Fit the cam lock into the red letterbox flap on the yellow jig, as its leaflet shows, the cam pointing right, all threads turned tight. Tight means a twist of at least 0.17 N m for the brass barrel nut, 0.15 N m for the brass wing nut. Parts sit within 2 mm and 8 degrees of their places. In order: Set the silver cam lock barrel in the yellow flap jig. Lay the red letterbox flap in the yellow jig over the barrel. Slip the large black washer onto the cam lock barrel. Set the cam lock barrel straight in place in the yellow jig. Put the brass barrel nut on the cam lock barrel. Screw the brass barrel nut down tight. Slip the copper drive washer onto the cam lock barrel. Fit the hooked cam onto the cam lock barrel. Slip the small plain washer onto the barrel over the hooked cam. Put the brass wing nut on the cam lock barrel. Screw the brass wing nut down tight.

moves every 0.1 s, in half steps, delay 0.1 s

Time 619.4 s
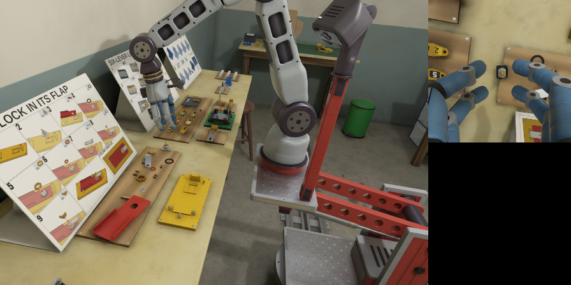C530 R469609466528596501502500400029t518477646i518523646m482523646r482477646e532498471

R502542501e501540503
R502540501e502540501
R500532500e505540502
R500526500e506534501
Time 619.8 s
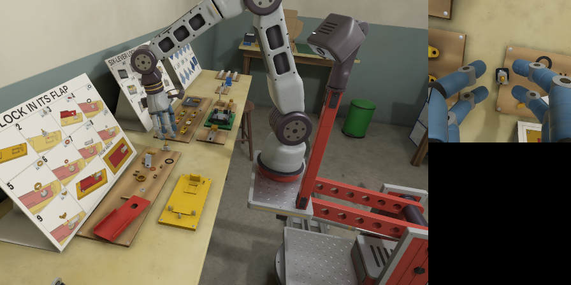C530 R469616466528596501502500400029t518477646i518523646m482523646r482477646e532506471

R500516500e504522502
hold
R500504500
hold
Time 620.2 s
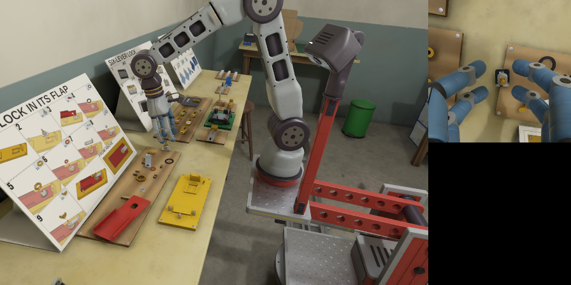C530 R469618466527596501502500400029t518477646i518523646m482523646r482477646e533509471

hold
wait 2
R503502499
R505506498
R505508498
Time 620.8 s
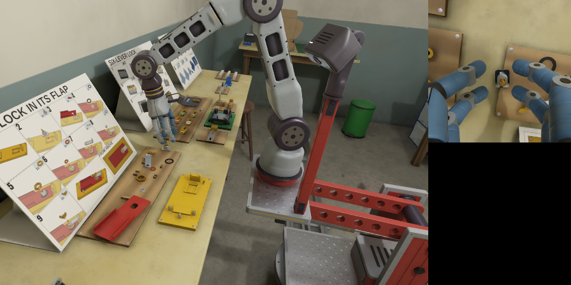C530 R470618466528596501502500400029t518477646i518523646m482523646r482477646e533509471

R505510498
R508510497
R508510497
R505512498
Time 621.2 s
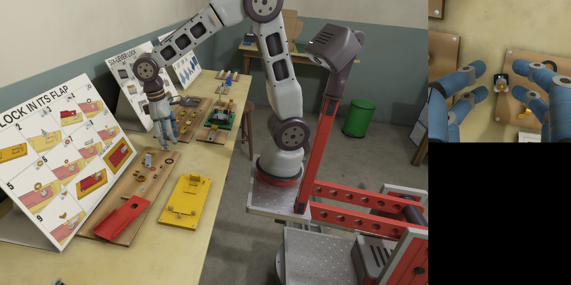C530 R471620465528596501502500400029t518477646i518523646m482523646r482477646e533509471

R503512499
R503512499
R501512498
R500514500
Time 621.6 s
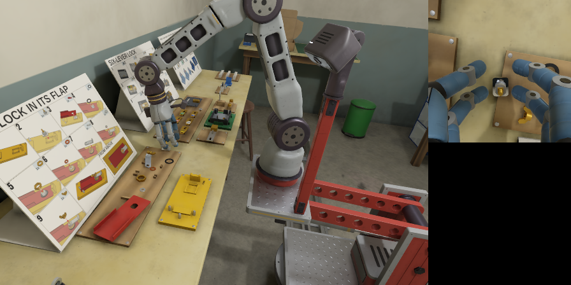C530 R472622465528596501502500400029t518477646i518523646m482523646r482477646e532509471

R500512500
R500510500
R500510500
hold
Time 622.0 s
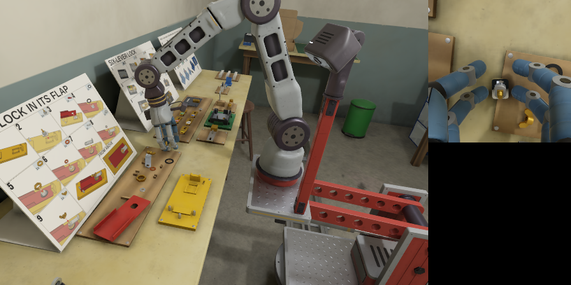C530 R471625465528596501502500400029t518477646i518523646m482523646r482477646e531510471

hold
hold
R500500500498502499500t500502500i500498500m500498500r500502500
R500500500499502497500t500505500i500495500m500495500r500505500
Rt500508500i500491500m500491500r500509500
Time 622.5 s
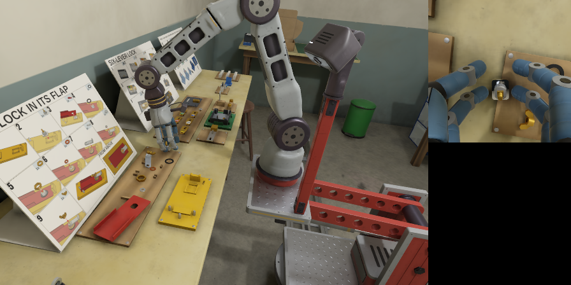C530 R472625465528596500501500400028t518478646i518522646m482522646r482478646e530510471

Rt500510500i500490500m500490500r500510500
Rt500503499i500495499m500495499r500505499
Rt500501500i500499500m500499500r500501500
Rt500502500i500498500
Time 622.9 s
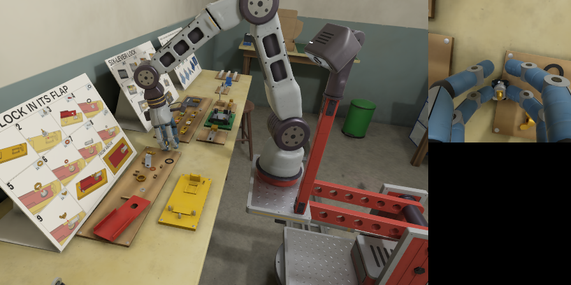C530 R472625465529596500501500400011t518486646i518513646m482515647r482485647e530510471

Rt500502500i500497500m500496499r500504499
Rt500505498i500492497m500491497r500509497
Rm500491497
Rt500504499i500494498m500490497r500510497
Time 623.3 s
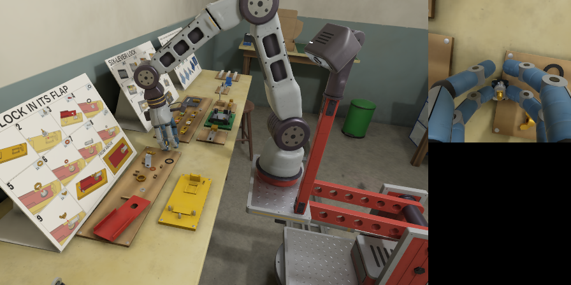C530 R472625465529596500501500400003t518490645i518509645m482514647r482486646e530510471

R501498498i500497499r500509497
R502488490500508500500
R508480477500520500500
R516478455500542500500t500501499
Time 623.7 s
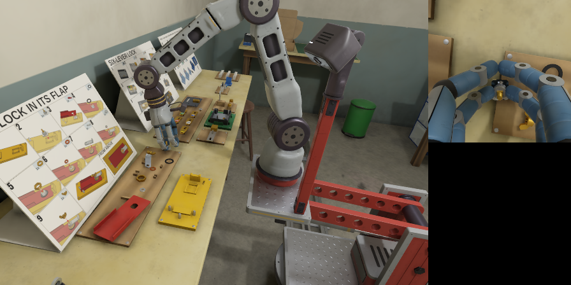C530 R472624464529596499497500400000t518492645i518506644m482514647r482486647e531509471

R525484435500560500500
R533488418500574500500
R536490411500582500500
R538490407500584500500
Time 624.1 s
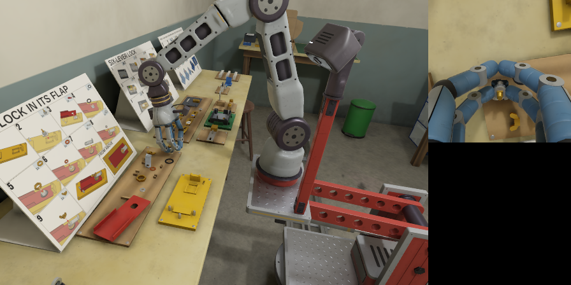C530 R477621450526596488456501410000t518492645i518506644m482514647r482486647e539506469

R538490407497584501500
R538490407497586501500
R538490407500586500500
R538490407500586500500
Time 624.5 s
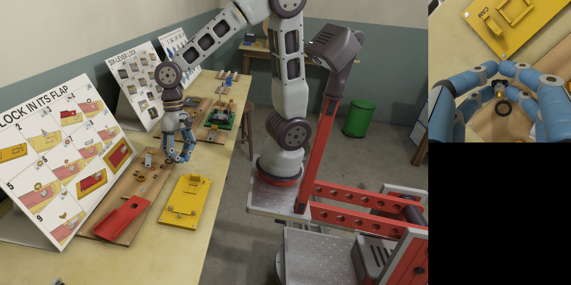C530 R485619430514596476413500451000t518492645i518506644m482514647r482486647e551503467

R537490409498584499500
R534496416497576501500
R529504427498564499500
R520518452498542499500
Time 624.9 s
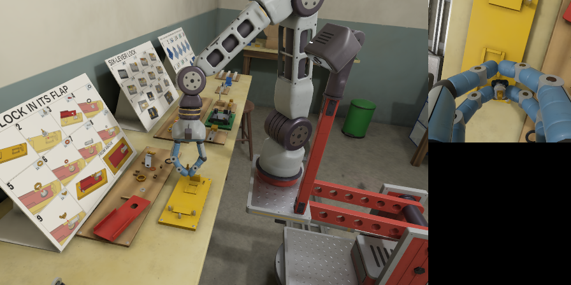C530 R491618413499596472400500504000t518492645i518506644m482514647r482486647e559502466

R508524477500520500500
R502520495499506502500
hold
hold
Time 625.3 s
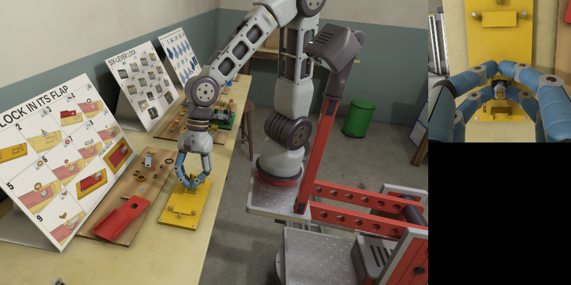C530 R493622408495596472402500518000t518492645i518506644m482514647r482486647e558502465

hold
hold
R498500499498500499500
R496504498496502498500
R496508498496502500500
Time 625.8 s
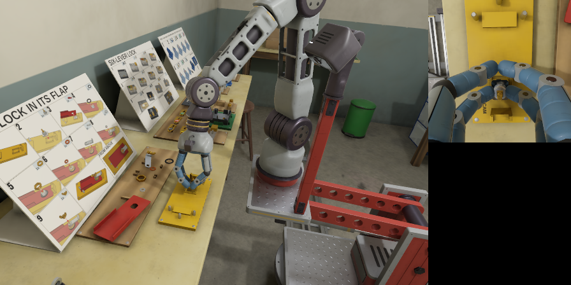C530 R493622408495596472402500518000t518492645i518506644m482514647r482486647e558502465

R498510499
R500512500
R502512501
R502510501
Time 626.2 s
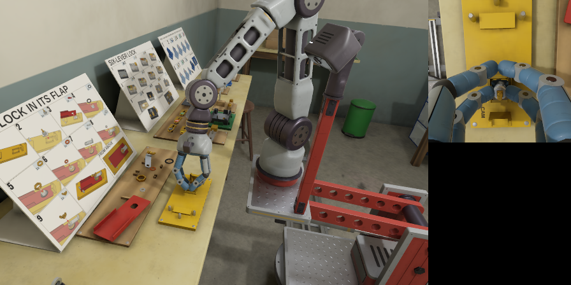C530 R493624408495595470402501519000t518492645i518506644m482514647r482486647e556502464

hold
R500500500
hold
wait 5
R500500500498500499500t500496501i500504501m500496498r500504498
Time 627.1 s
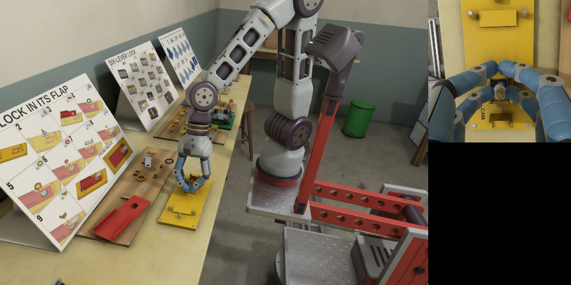C530 R493624408495595470402501518000t518492645i518506644m482514647r482486647e556502464

Rt500482502i500519503m500512500r500488500
Rt500470502i500533503m500526500r500474500
Rt500471501i500532502m500529500r500472500
Ri500522500m500525500r500479500
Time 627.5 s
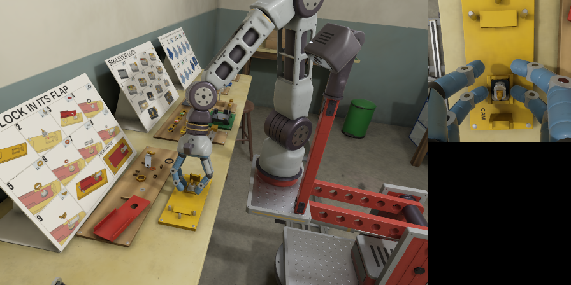C530 R493624408495595469402501518059t518461647i518536647m482537647r482463647e556502464

Rm500511500r500490500
Rm500503500r500497500
hold
R498498499
R492490494
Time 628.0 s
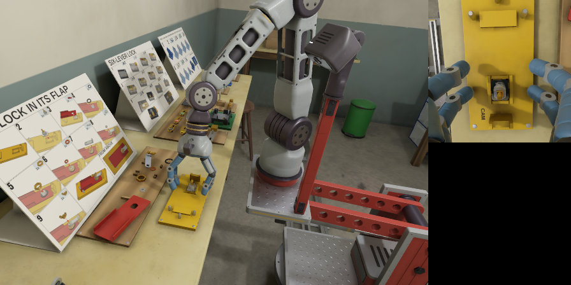C530 R493624408495595469402501518069t518457647i518543647m482544647r482457647e556502464

R482480485503502499500
R464482468507506499500
R445488451512508497500
R430494437515510496500
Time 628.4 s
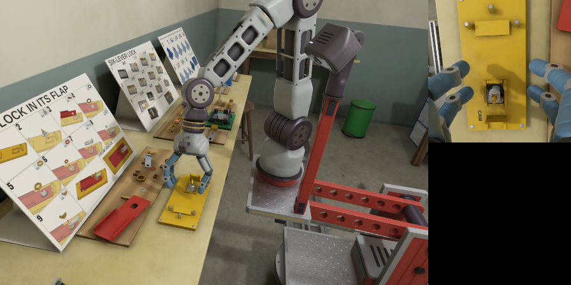C530 R488621403495596473402501521069t518457647i518543647m482544647r482457647e552504460

R423494432517512497500
R421496431517512497500
R421496431517512497500
R421496431515512496500
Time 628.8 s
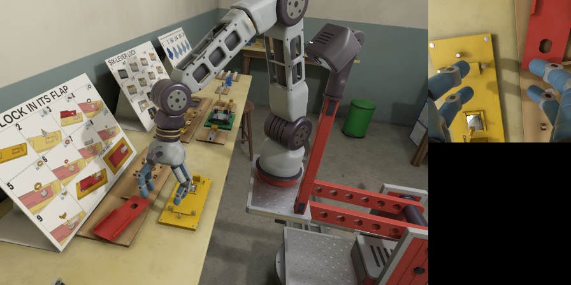C530 R470620389496599486405501530069t518457647i518543647m482544647r482457647e537511447

R423494432515512496500
R429496439515510496500
R437496445512508497500
R453498459508506497500
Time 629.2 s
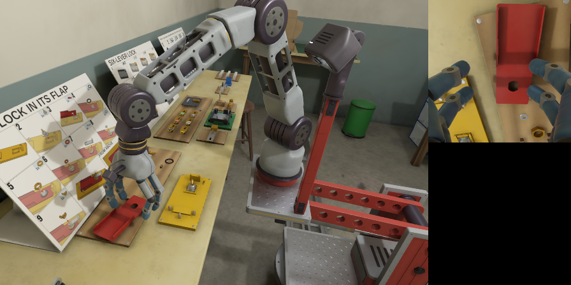C530 R456619377499600497407500537069t518457647i518543647m482544647r482457647e524521434

R470498473505504498500
R485500489
hold
R500500500
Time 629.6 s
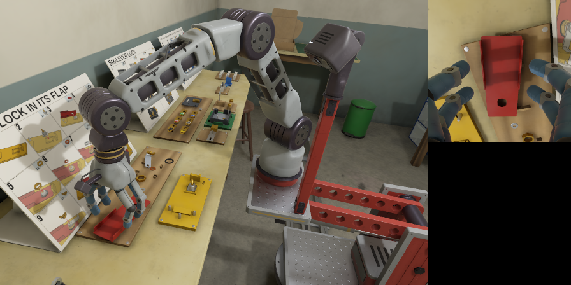C530 R452619373500600500408500539069t518457647i518543647m482544647r482457647e520526430

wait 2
R500502500500502500500
R497506501
R497510501
R499512502
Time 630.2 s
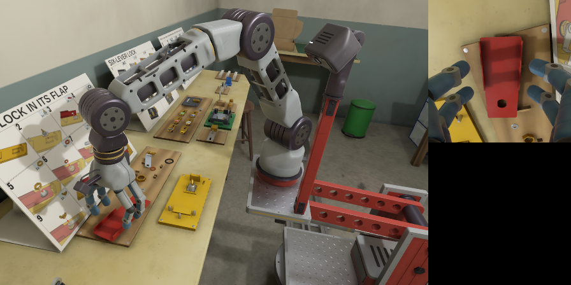C530 R451620373500600500408500539069t518457647i518543647m482544647r482457647e520526430

R499512502
R499512502
R500512500
R500512500
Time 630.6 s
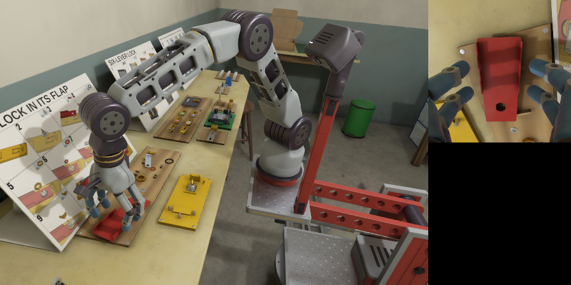C530 R451622373500600500408500539069t518457647i518543647m482544647r482457647e519526430

R500512500
R500512500
R500510500
hold
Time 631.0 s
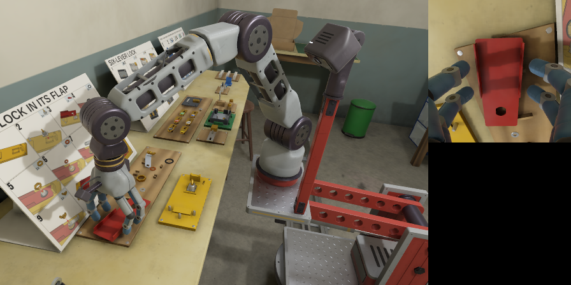C530 R451625373500600500408500539069t518457647i518543647m482544647r482457647e519527430

R500502500
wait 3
Rt500504500i500496500m500496500r500504500
R500500500497500501500t500507500i500493500m500493500r500507500
Rt500510500i500490500m500490500r500510500
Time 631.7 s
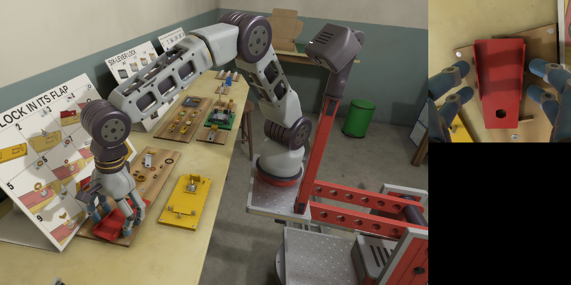C530 R451625373500600499408500539063t518461647i518540647m482541647r482460647e519527430

Rt500505500i500495500m500490500r500505500
Rt500505500i500495500m500495500r500505500
Ri500496499m500496499r500504499
Rt500510498i500486497m500487497r500515497
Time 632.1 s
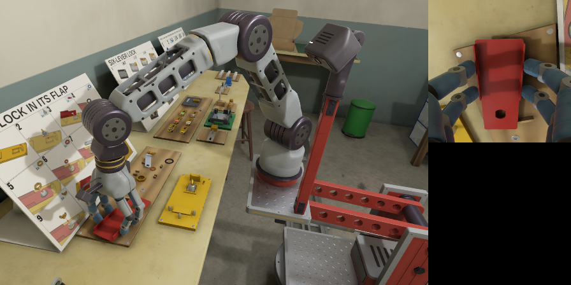C530 R451625373500600498408500539053t518466647i518535647m482535647r482465647e519527430

Rt500517496i500476494m500477494r500524494
Rt500519495i500474493m500474493r500526493
hold
Rt500517495m500475493r500524493
R500496500t500516496i500476494m500476494
R505484502m500477494r500523494
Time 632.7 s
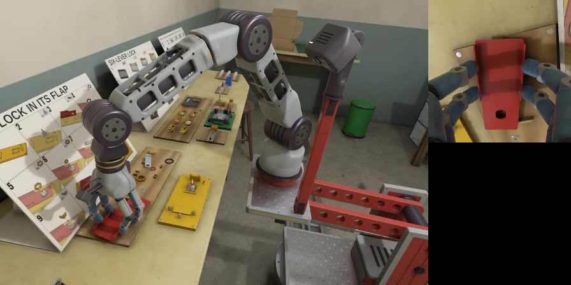C530 R451625373500600498408500539050t518468646i518534646m482534646r482467646e519527430

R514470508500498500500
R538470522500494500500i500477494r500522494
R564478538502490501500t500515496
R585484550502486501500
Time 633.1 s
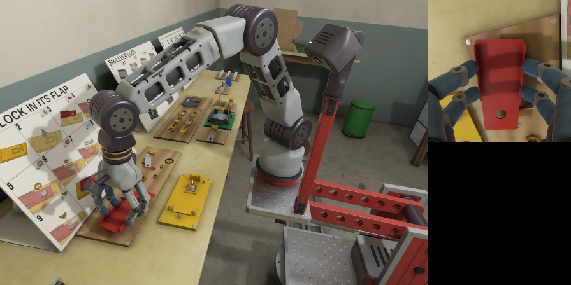C530 R461620379499600499406500535050t518468646i518534646m482534646r482467646e526520434

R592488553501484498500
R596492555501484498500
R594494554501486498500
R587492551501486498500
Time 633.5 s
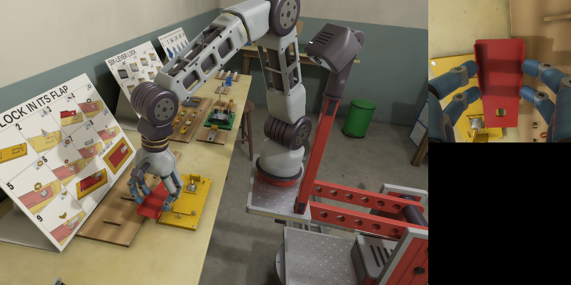C530 R478618388499600499403500526023t518479644i518518643m482518643r482482643e540510445

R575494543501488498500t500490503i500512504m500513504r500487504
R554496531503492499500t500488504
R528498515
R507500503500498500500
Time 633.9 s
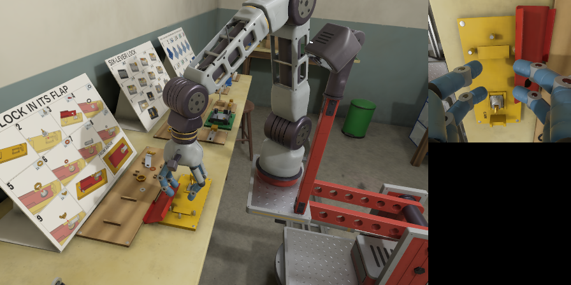C530 R489617395500600500402500520041t518471646i518528646m482529646r482472646e548506451

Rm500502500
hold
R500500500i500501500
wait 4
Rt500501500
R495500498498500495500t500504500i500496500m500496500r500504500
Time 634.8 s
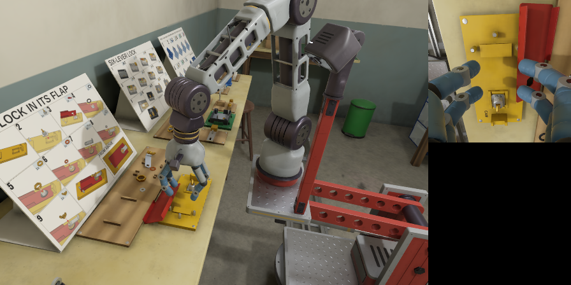C530 R489617395500600499402500519044t518470647i518530646m482530646r482470647e548506451

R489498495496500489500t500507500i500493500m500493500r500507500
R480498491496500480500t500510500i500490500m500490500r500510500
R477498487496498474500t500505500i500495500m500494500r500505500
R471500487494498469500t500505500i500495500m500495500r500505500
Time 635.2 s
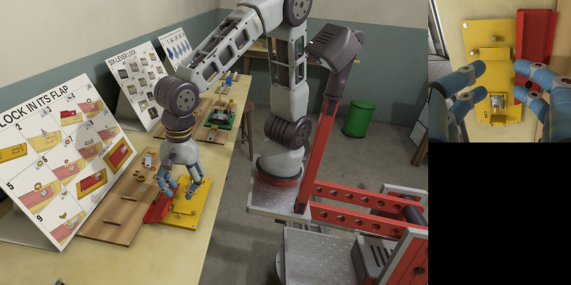C530 R486617393515599496403515518027t518479647i518522646m482522646r482478647e542509448

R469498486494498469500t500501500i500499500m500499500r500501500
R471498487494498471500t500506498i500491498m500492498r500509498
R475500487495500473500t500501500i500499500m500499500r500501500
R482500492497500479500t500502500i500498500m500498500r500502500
